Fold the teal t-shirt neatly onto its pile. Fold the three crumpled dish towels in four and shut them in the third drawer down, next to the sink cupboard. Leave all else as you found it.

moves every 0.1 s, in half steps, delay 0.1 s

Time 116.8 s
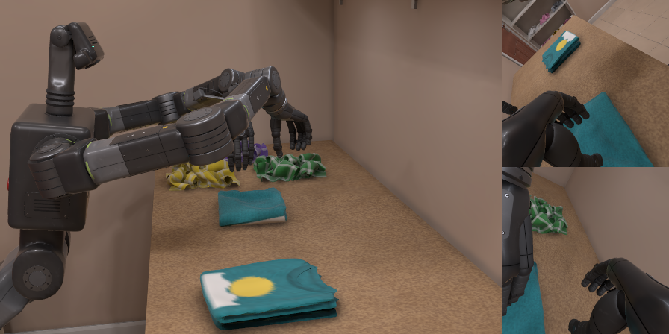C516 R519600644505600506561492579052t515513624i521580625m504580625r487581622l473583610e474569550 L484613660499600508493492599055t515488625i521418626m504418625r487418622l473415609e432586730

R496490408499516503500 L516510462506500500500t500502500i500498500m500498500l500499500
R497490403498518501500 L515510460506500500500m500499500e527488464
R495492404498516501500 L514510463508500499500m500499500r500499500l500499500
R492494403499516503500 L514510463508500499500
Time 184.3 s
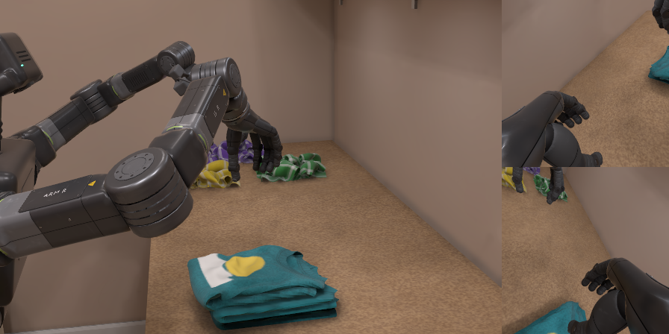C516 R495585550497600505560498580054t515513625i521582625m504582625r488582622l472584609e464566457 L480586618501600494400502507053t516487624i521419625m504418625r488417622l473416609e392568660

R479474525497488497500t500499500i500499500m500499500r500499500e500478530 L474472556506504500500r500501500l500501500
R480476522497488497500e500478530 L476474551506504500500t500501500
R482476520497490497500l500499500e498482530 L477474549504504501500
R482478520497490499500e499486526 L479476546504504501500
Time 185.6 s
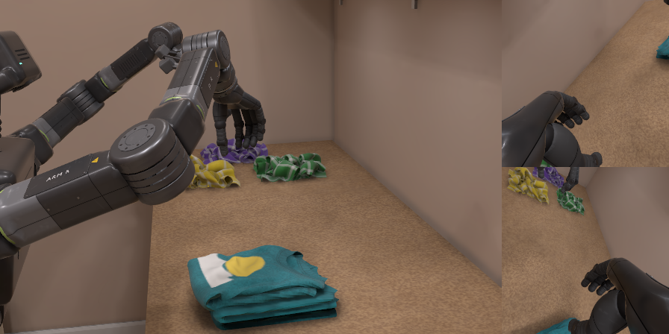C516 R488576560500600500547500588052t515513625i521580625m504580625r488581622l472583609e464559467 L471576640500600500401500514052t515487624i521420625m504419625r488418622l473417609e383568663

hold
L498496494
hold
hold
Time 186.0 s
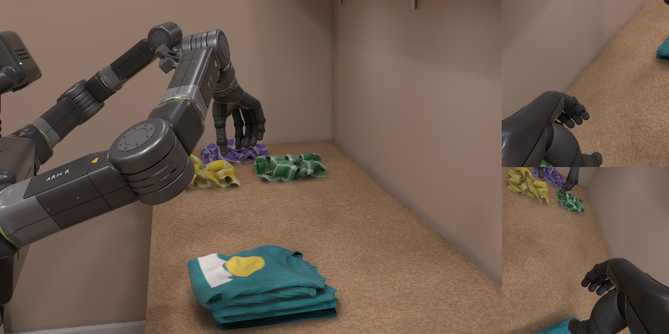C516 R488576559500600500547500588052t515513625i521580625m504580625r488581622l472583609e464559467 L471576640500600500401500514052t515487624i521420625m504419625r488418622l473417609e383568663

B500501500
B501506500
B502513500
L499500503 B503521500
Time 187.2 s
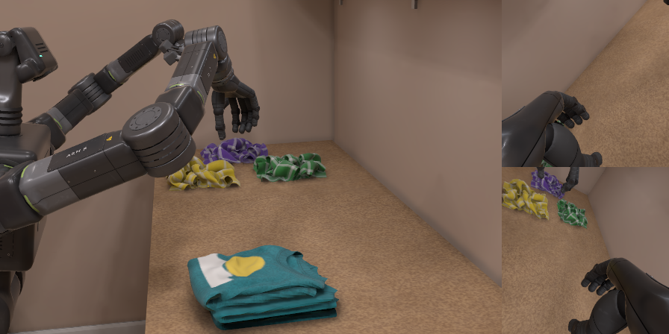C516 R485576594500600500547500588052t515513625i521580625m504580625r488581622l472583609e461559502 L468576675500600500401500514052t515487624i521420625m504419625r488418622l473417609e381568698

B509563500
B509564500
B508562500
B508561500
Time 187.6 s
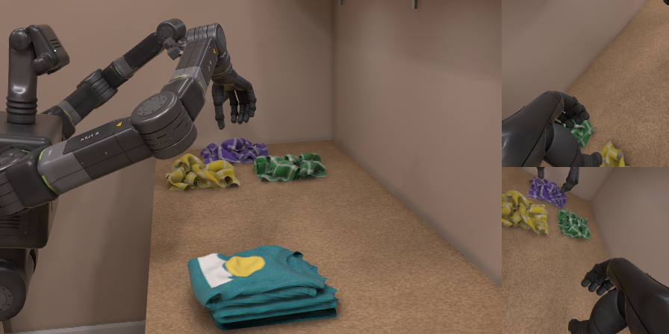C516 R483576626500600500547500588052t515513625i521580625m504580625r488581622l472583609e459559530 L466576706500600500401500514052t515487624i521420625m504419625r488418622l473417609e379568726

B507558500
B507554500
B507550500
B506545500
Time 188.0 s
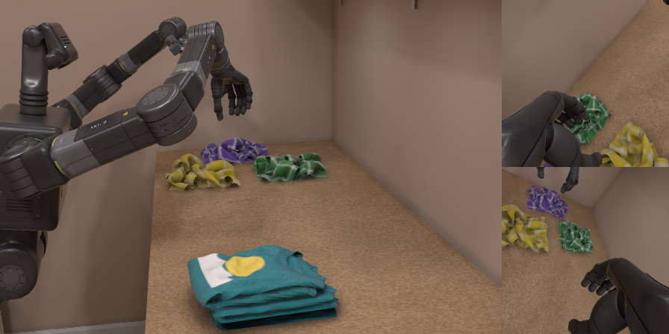C516 R481576651500600500547500588052t515513625i521580625m504580625r488581622l472583609e456559555 L464576731500600500401500514052t515487624i521420625m504419625r488418622l473417609e377568752

B505540500
B505533500
B504525500
B502518500
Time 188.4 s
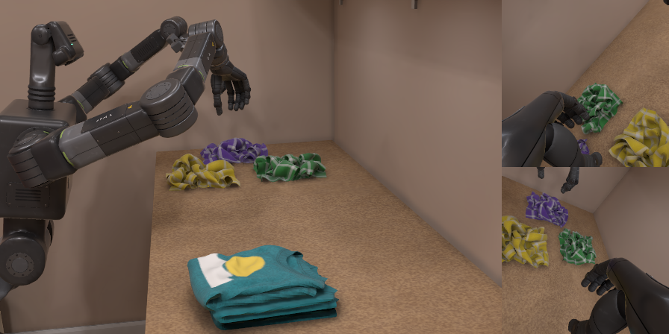C516 R480576666500600500547500588052t515513625i521580625m504580625r488581622l472583609e455559573 L463576747500600499401500514052t515487624i521420625m504419625r488418622l473417609e375568769

B501510500
hold
hold
hold
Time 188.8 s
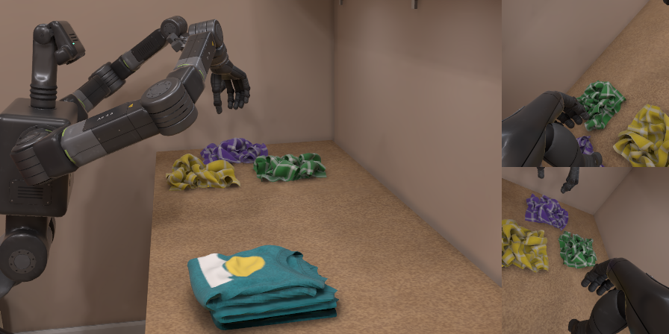C516 R479576671500600500547500588052t515513625i521580625m504580625r488581622l472583609e455559578 L462576751500600500401500514052t515487624i521420625m504419625r488418622l473417609e375568775

hold
hold
hold
hold
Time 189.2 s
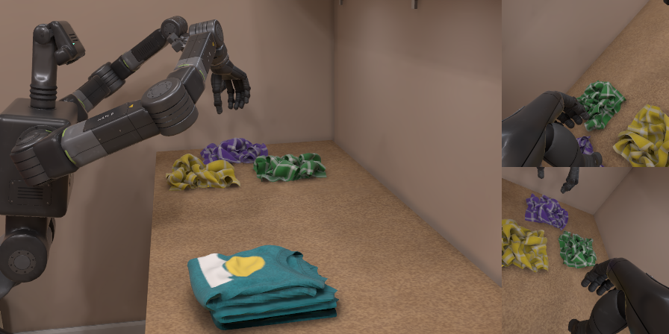C516 R480576671500600500547500588052t515513625i521580625m504580625r488581622l472583609e455559578 L462576751500600500401500514052t515487624i521420625m504419625r488418622l473417609e375568775

hold
R479510506498498501500t500501500i500499500m500499500r500499500 L479508501501504504500t500499500i500501500m500501500r500501500l500501500
R457522518496496501500t500502500i500498500m500498500r500498500l500498500 L460518508502510506500t500498500i500502500m500502500r500503500l500502500
R440532528494496502500t500504500i500498500r500498500 L448526515503512508500t500495500i500502500
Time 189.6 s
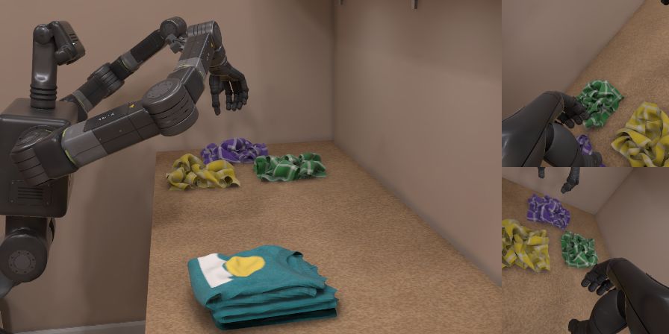C516 R477578672499600499546501589051t515514625i521580625m504580625r488581622l472582609e455559579 L459578752498600500401498516051t515486624i521420625m504420625r488419622l473418609e374569775

R434536530492496503500t500502500i500498500m500498500r500498500l500498500 L442530515503514509500t500498500i500502500m500502500l500502500
R428540531492494503500t500504500i500498500r500498500 L435534515502516512500t500497500i500502500r500502500
R424544532491494505500t500508498i500495499m500497499r500497500l500498500 L431536515502516512500t501492499i500505499m500503499r500502500l500502500
R426542531491494505500t500502500i500499500m500499500e499494537 L433536514504516511500t500499500i500501500m500501500
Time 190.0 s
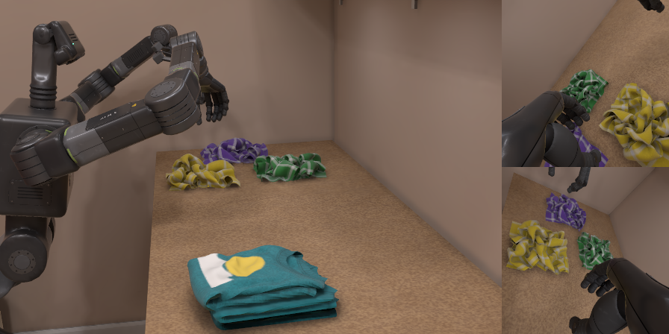C516 R462586679497600493542507590044t515518625i521577625m504578625r488578622l472580609e455560584 L446585756491600503404491527045t515483624i521423625m504422625r488422622l473420609e365574778

R432538529492494503500t500505499i500497500m500497500r500498500l500498500e499496539 L439532514503514509500t500495500i500503500m500503500r500502500l500502500
R439532526494496502500t500497500i500500501m500499500e499500539 L445526512501512508500t499503501i500500501m500501501
R450526520497496503500m500499500e500502534 L454522508501512508500m500501500
R472514510i500501500 L474512505t500503500
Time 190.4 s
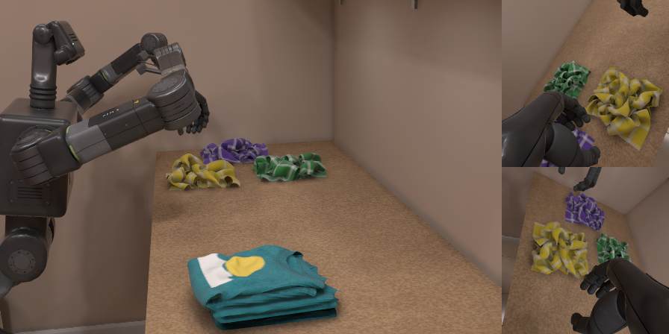C516 R448595686495599488539513591039t515521624i521575626m504575625r488576622l472578609e455559592 L433592759486599506408484536040t515480624i521425625m504425626r488424622l473422609e355579779

R492504501
R499500496500500500500
hold
L497500497
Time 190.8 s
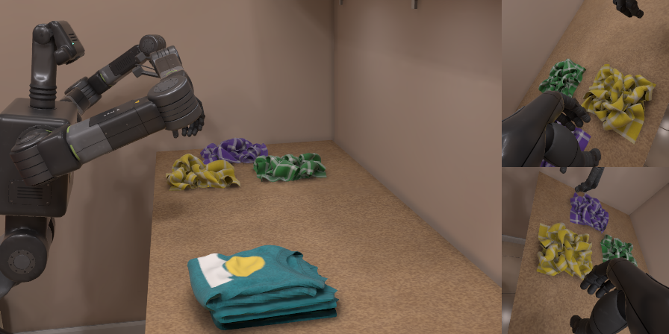C516 R446596686495599487538514591041t515519624i521575626m504575625r488576622l472578609e455560594 L431593760484599506409483538042t515482624i521425626m504425625r488424622l473422609e353580779

L493504494499508498500
L490510491497516497500
L488516490496520495500
L487520488496522495500
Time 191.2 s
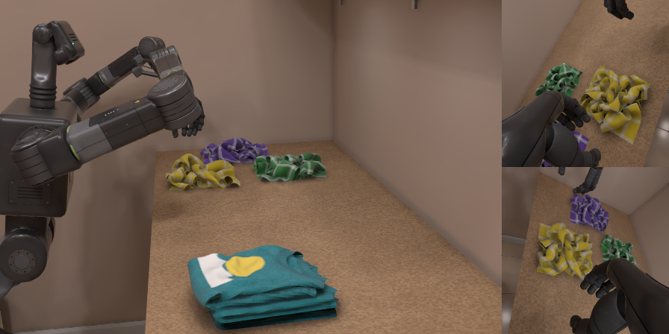C516 R446596687495599487538514591042t515519624i521575625m504575625r488576622l472578609e455559594 L430595759486599506412485545042t515482624i521425626m504425625r488424622l473422609e351581779

L487526488495524493500
L487534488493526494500
R499498498 L487544488493528494500
L489550487493532494500i500499500m500499500r500499500
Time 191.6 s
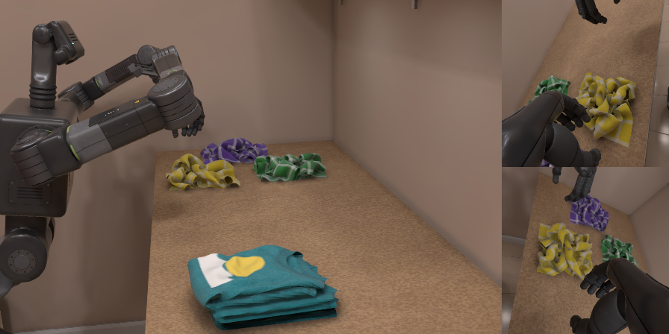C516 R446596686495599487538514591042t515519624i521575625m504575625r488576622l472578609e455559594 L428603757492600504422491562042t515482624i521425626m504425625r488424622l473422609e346584779

L490556489493532492500
L490562491493532492500
L491566493493532492500
L493568494493532492500t500501500l500499500
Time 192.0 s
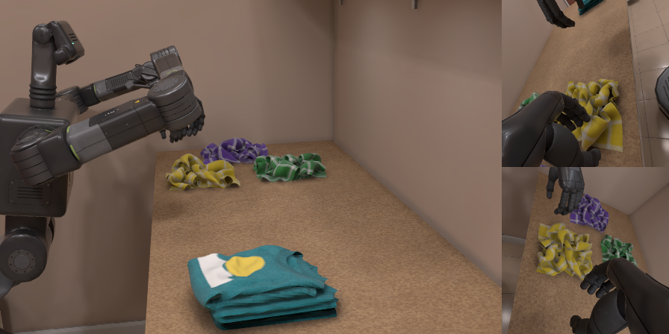C516 R446596687495599487538514591042t515519624i521575625m504575625r488576622l472578609e455559594 L426616755498600501439498579043t515482624i521424626m504424625r488423622l473422609e341586778

L496566495493530494500
L496562495493526494500
L498558494496518495500
L499558496499508498500
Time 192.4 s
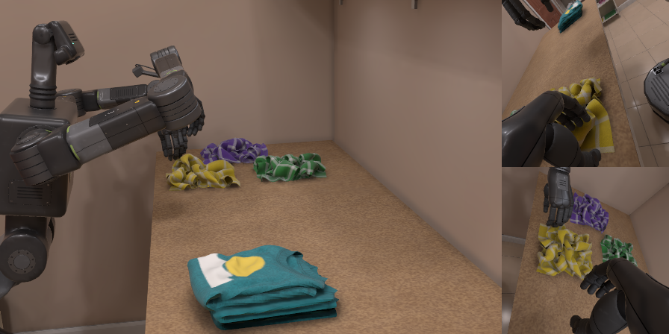C516 R446596687495599487538514591042t515519624i521575625m504575625r488576622l472578609e455559594 L426629754502600496455504589043t515482624i521424626m504424625r488423622l473421609e341587778

L499558498
L499552498
L499532498
hold
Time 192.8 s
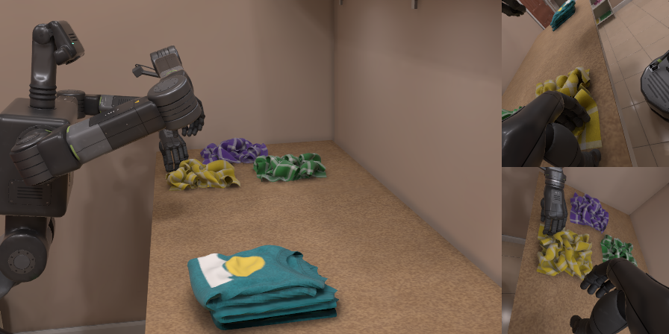C516 R446596687495599487538514591042t515519624i521575625m504575625r488576622l472578609e455559594 L426643754502600495459505591044t515483624i521424626m504424625r488423622l473421609e342588778

hold
hold
Lt500498500i500503499m500503500r500503500l500503500
Lt500497500m500501500r500507500l500507500
Lt500492499i500505499m500502499
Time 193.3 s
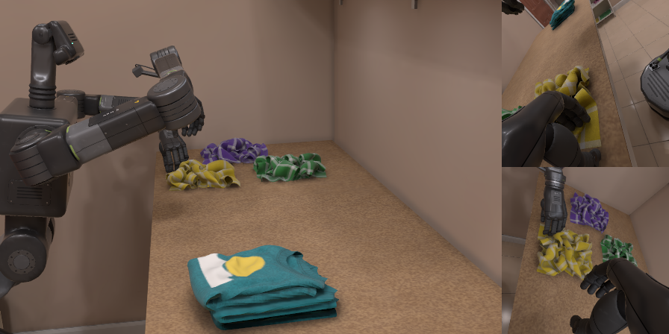C516 R446596687495599487538514591042t515519624i521575625m504575625r488576622l472578609e455560594 L426643754502600496458505591042t515482624i521426625m504425625r488425622l473423609e342588778

Lt501487498i500506499m500502499
Lt501485498i500506500m500503500
Li500504500r500502500l500501500
Lt499506502i500495501m500499501r500496499l500496500
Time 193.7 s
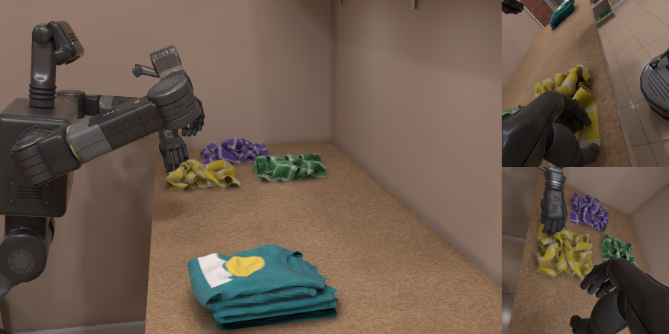C516 R446596687495599487538514591042t515519624i521575625m504575625r488576622l472578609e455560594 L426643754502600496458505591027t516472623i521432625m504428625r488430622l473428609e342588778

Lt499512502i500493501r500494499
Lt498514502m499497501
Lt499512502i500501500m499501501r500501500l500502500
Lt499506502i500501500m500500501r500502500
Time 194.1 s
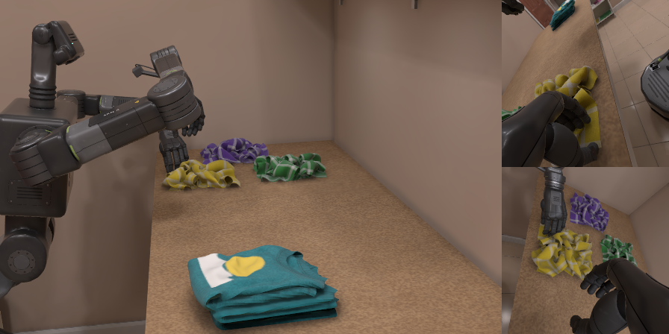C516 R446596686495599487538514591042t515519624i521575625m504575625r488576622l472578609e455559594 L426643753502600495459505591032t516474623i521426625m504427625r488425621l473424609e342588778

Lt500498500i500503499m500501499r500507500l500506500
R499498498 Lt500492499i500505499m500503499r500506500
Lt500491498i500506499r500505500
L499502496t500490497i500505499m500503499
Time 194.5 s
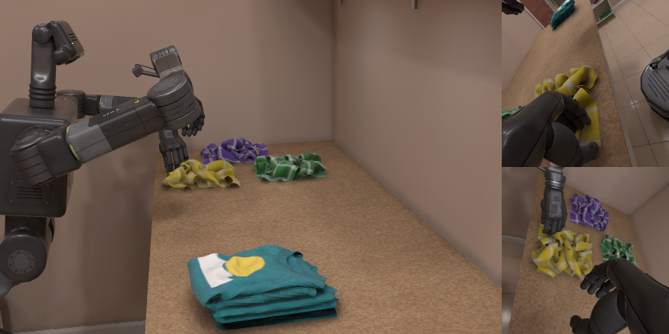C516 R446596687495599487538514591042t515519624i521575625m504575625r488576622l472578609e455559594 L426643754502600496459505591026t516471623i521431625m504430625r488432621l473430609e342588778

Lt501490497i500504499m500503499r500502500l500502500
Lt501493499i500503500r500502500
Ll500502500
Lt500497500i500503500m500502500r500502501l500502500
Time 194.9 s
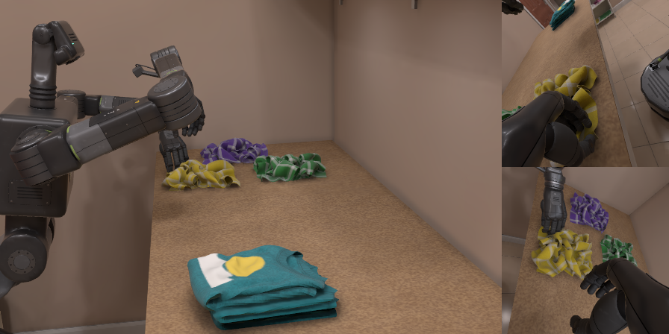C516 R446596686495599487538514591042t515519624i521575625m504575625r488576622l472578609e455560594 L426643753502600495459505591012t516461621i521436624m504433624r488434621l473432609e342588778

Lt500497499m500503500r500503501l500503500
Li500503499l500503500
Lt500498499i500503499m500503500r500503500
Lt500498500
Li500502500l500501500
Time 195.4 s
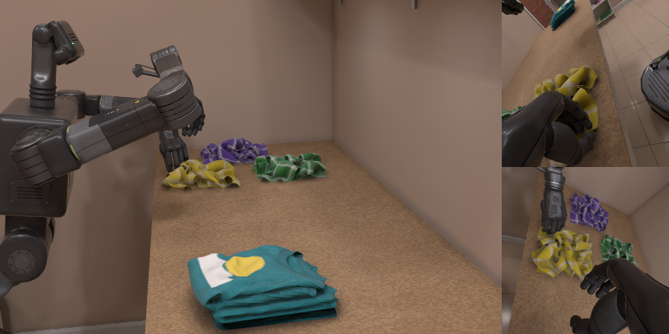C516 R446596686495599487538514591042t515519624i521575625m504575625r488576622l472578609e455559594 L426643753503600495459505591005t516458620i521439623m504436624r488437622l473436609e342588778

hold
Lt500498500i500503500m500502500r500502500l500502500
hold
L497498499t500497499m500502500r500503500l500502500
Li500503499m500503500l500502500
Lt500497499
Li500503499r500502499
hold
Lt501497500i500504500l500501500
Lt501497499r500501500
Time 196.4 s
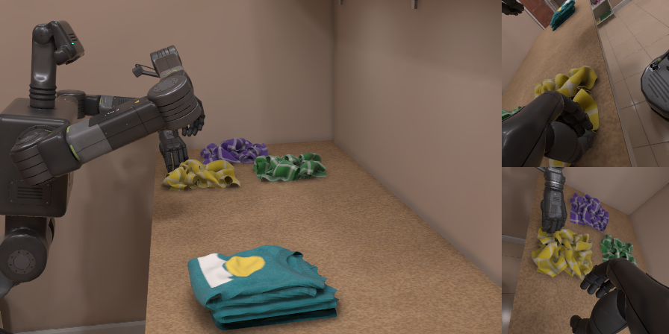C516 R446596686495599487538514591042t515519624i521575625m504575625r488576622l472578609e455559594 L426643753503600495459505591001t516456621i521441624m504439624r488441622l473440609e342588778

Lt501496499i500504499m500502500
Li500505499m500502500r500502500l500501500
hold
Lt501495499m500502500r500502500l500502500
L496490501r500502500
L493472505t501494498i499505498m500502500
L491454510i499506498r500502500l500501500
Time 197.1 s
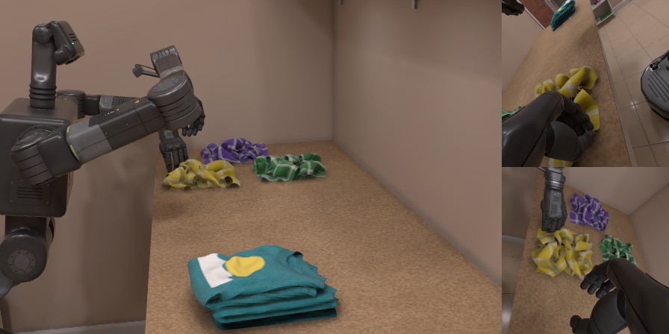C516 R446596686495599487538514591042t515519624i521575625m504575625r488576622l472578609e455560594 L426643754502600495459505591000t516456622i521442625m504442624r488444622l473442609e342588778

L491444512500498500500t501494498m500502500l500501500
L492438514501490502500t501494498l500501500
L495430515503480501500i500507498r500501500l500501500
L497428516503474503500t501494498l500501500
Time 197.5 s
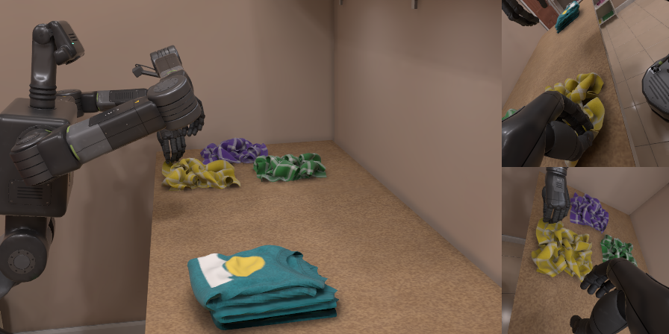C516 R446596687495599487538514591042t515519624i521575625m504575625r488576622l472578609e455559594 L424632757502600495456505589000t515455622i521442625m504444624r488446622l473444609e339588778

L497426516503470503500r500501500l500501500
L502428516503470503500t501493498m500501500
L503434514503474501500i499508498
L502444512503478501500r500501500l500501500
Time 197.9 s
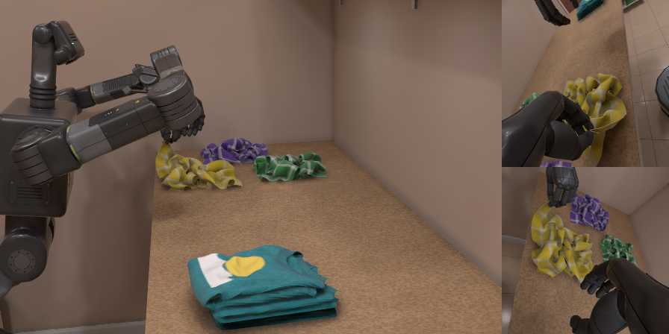C516 R446596687495599487538514591042t515519624i521575625m504575625r488576622l472578609e455559594 L424616761501600498437502578000t515455622i521442625m504445624r488447622l473445609e337587778

L504450511503480501500t501493497m500501499
L503464508503486501500t501492497i500509497r500502500l500502500
L501482502r500501500
hold
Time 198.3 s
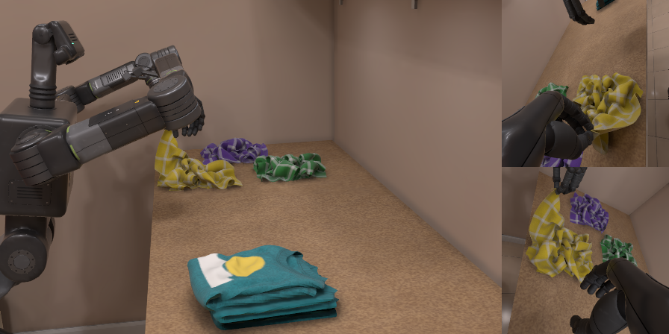C516 R446596687495599487538514591042t515519624i521575625m504575625r488576622l472578609e455560594 L425606764500600500427501568000t515455622i521442626m504446623r488448622l473446609e339586778

L499498498
hold
hold
hold
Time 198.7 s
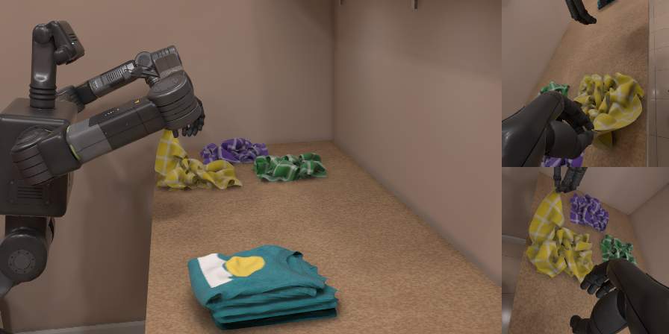C516 R446596687495599487538514591042t515519624i521575625m504575625r488576622l472578609e455559594 L425606764500600500427500568000t515454622i521442626m504446623r488448622l473447609e339586778

hold
hold
hold
hold
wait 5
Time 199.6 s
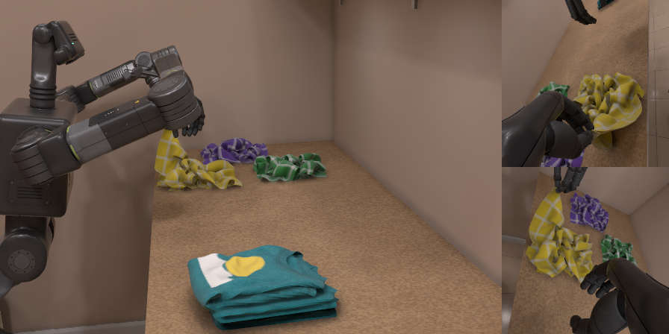C516 R446596687495599487538514591042t515519624i521575625m504575625r488576622l472578609e455559594 L425606764500600500427500568000t515454622i522442626m504446623r488448622l473447609e339586778

hold
hold
hold
hold
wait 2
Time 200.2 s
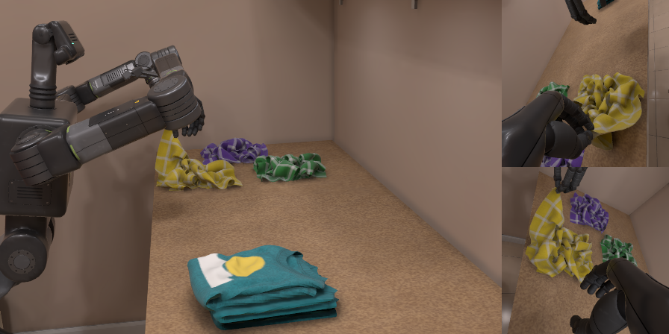C516 R446596687495599487538514591042t515519624i521575625m504575625r488576622l472578609e455559594 L425606764500600500427500568000t515454622i522442626m504446623r488448622l473447609e339586778

hold
hold
hold
hold
hold
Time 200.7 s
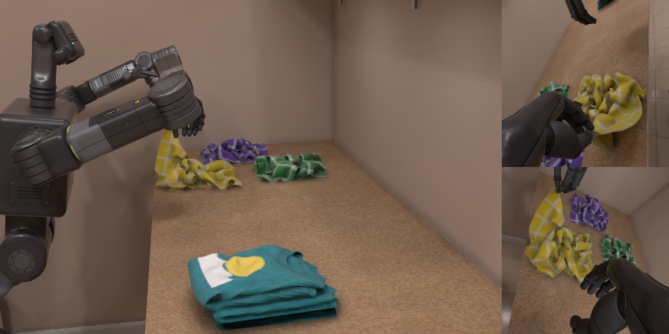C516 R446596687495599487538514591042t515519624i521575625m504575625r488576622l472578609e455559594 L425606764500600500427500568000t514453622i522442626m504446623r488448622l473447609e339586778

hold
hold
hold
hold
hold
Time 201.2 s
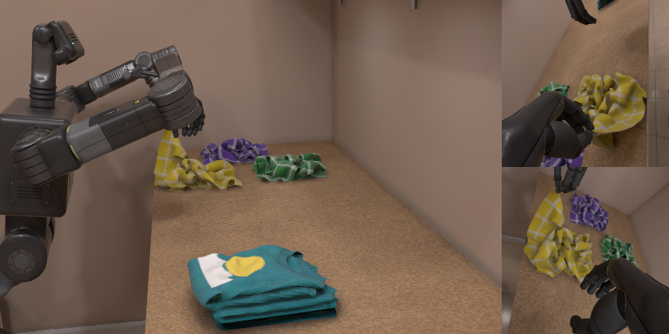C516 R446596687495599487538514591042t515519624i521575625m504575625r488576622l472578609e455559594 L425606764500600500427500568000t514453622i522442626m504446624r488448622l473447609e339586778

hold
hold
hold
hold
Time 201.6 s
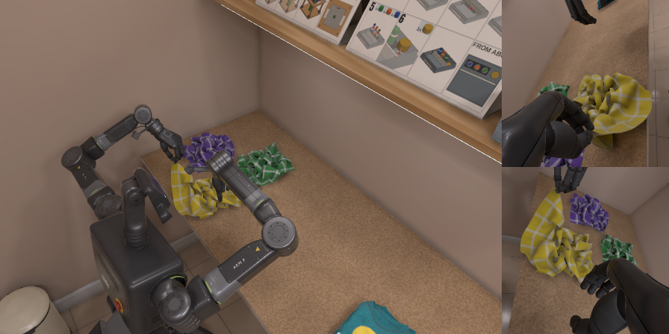C542 R466761506501599486495514599042t515519624i521575625m504575625r488576622l472578609e514725426 L413771566500600500404500530000t514453622i522442626m504446624r488448622l473447609e329752542

hold
hold
hold
hold
hold
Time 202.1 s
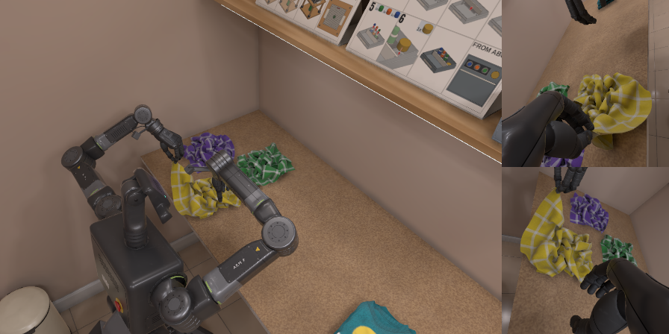C542 R466761506501599486495514599042t515519624i521575625m504575625r488576622l472578609e514725426 L413771566500600500404500530000t514453622i522442626m504446624r488448622l473447609e329752542

hold
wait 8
L502480498500494500500
L502462500500488498500
L504450500500486496500
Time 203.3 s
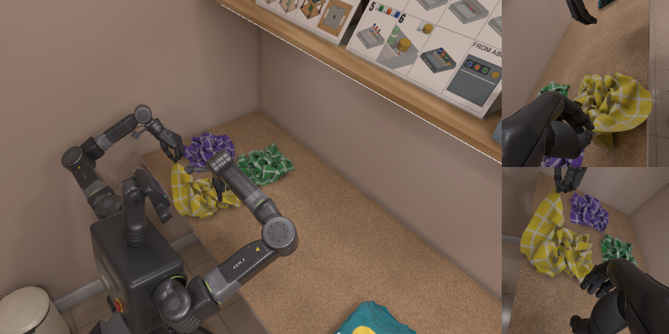C542 R466762506501599486495514599042t515519624i521575625m504575625r488576622l472578609e514725426 L414770567500600500404500528000t514453622i522442626m504446624r488448622l473447609e330752542

L504446500500486498500
L504440500500484498500
L506436503500482496500
L506430503500480496500
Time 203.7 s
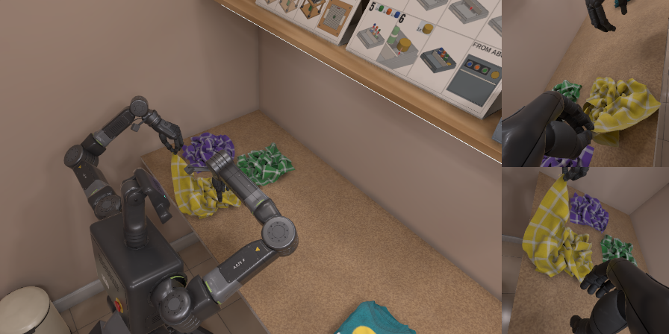C542 R466761506501599486495514599042t515519624i521575625m504575625r488576622l472578609e514725426 L414759567502600500401502517000t514453622i522442626m504445624r488448622l473447609e332751544

L506426503500478496500
L506428501500480496500
L506432501500482496500
L504438500500482496500
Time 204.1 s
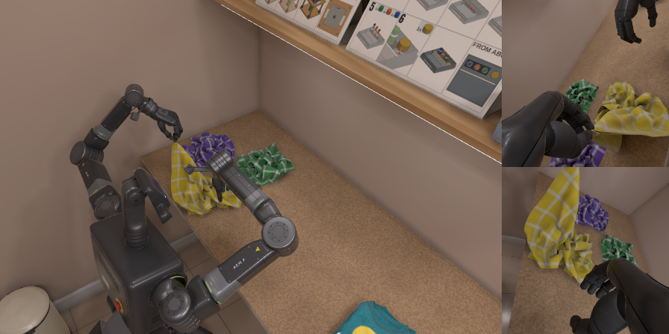C542 R466762506501599486495514599042t515519624i521575625m504575625r488576622l472578609e514725426 L416744569506600500400506501000t514453622i522442626m504445624r488448622l473447609e338748547

L504444500500484496500
L504450500500486498500
L502458498500488498500
L502474498
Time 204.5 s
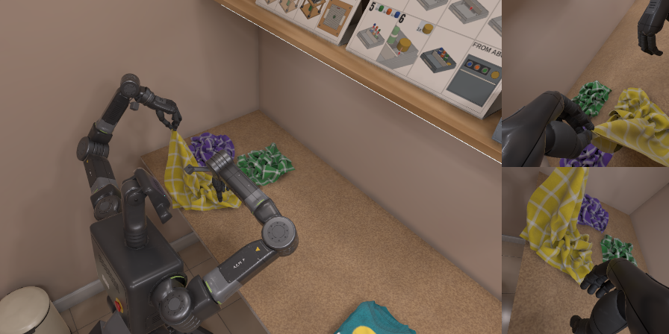C542 R466761506501599486495514599042t515519624i521575625m504575625r488576622l472578609e514725426 L417732569508600501401508489000t514453622i522442626m504445624r488448622l473447609e343744550

hold
hold
hold
hold
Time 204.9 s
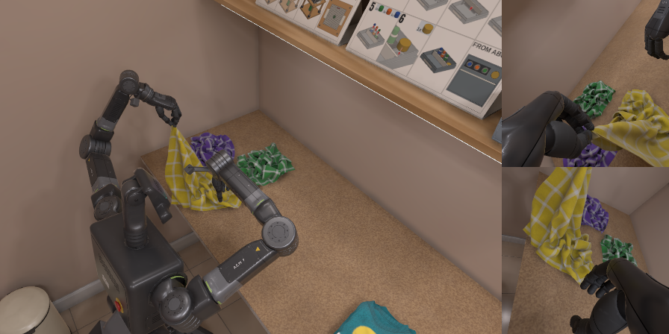C542 R466762506501599486495514599042t515519624i521575625m504575625r488576622l472578609e514725426 L417729570509600501401509486000t514453622i522442626m504445624r488448622l473447609e345743550

hold
hold
hold
hold
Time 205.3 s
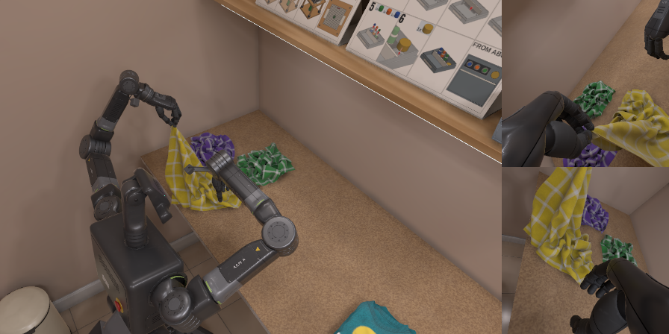C542 R466761506501599486495514599042t515519624i521575625m504575625r488576622l472578609e514725426 L417729570509600501401509486000t514453621i522442626m504445624r488448622l473447609e345743550

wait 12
Lm501502500
hold
hold
hold
hold
hold
hold
hold
hold
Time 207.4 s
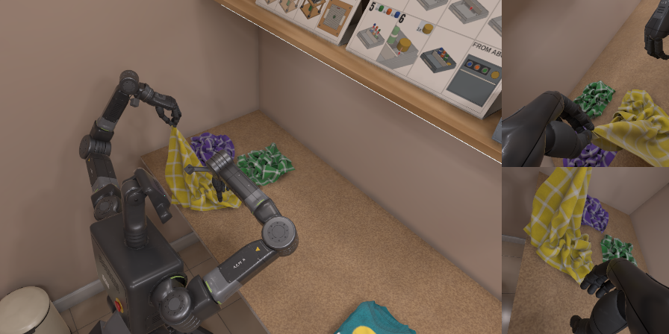C542 R466761506501599486495514599042t515519624i521575625m504575625r488576622l472578609e514725426 L417729570509600501401509487000t514452621i522442626m504445624r488448622l473447609e345743550

hold
hold
hold
hold
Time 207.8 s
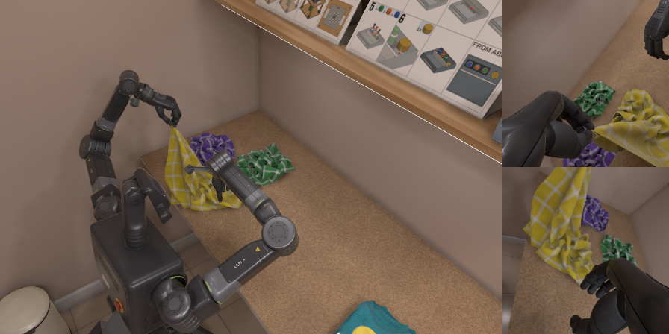C542 R466761506501599486495514599042t515519624i521575625m504575625r488576622l472578609e514725426 L417729570509600501401509487000t514452621i522442626m504445624r488448622l473447609e345743550

hold
hold
hold
hold
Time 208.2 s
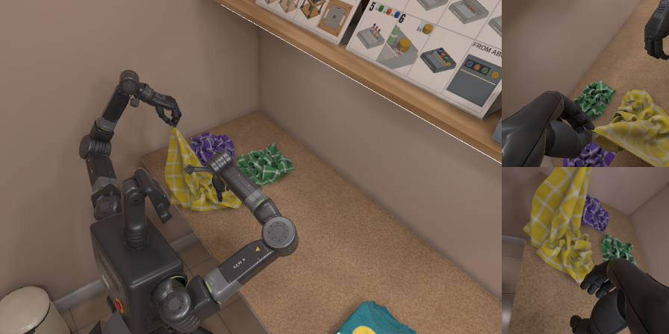C542 R466761506501599486495514599042t515519624i521575625m504575625r488576622l472578609e514725426 L417729570509600501401509487000t514452621i522442626m504445624r488448622l473447609e345743550

hold
hold
hold
hold
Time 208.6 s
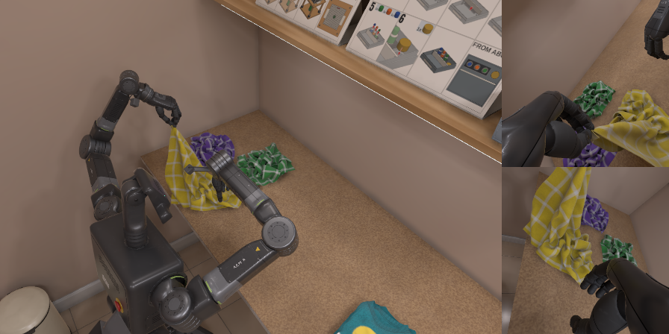C542 R466761506501599486495514599042t515519624i521575625m504575625r488576622l472578609e514725426 L417729570509600501401509487000t514451621i522442626m504445624r488448622l473447609e345743550

hold
hold
hold
hold
